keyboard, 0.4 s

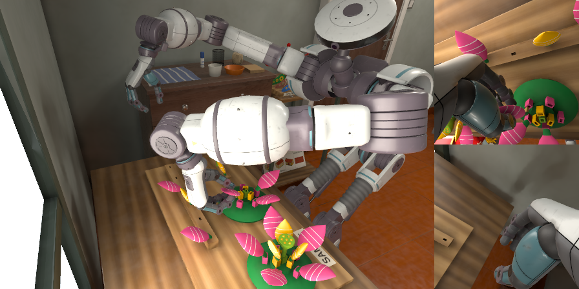R -236 388 966, 31 94 15, -85 34 -40, 40, tips 21 28 153, 33 88 154, 9 88 155. L 36 504 605, 76 47 44, 20 -82 53, 9, tips 21 -41 154, 34 -70 154, 9 -71 154. Base. Camera 633, 1 50 86, 100 -2 0

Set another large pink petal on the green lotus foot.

L> d7 f12 w2 q1 x3
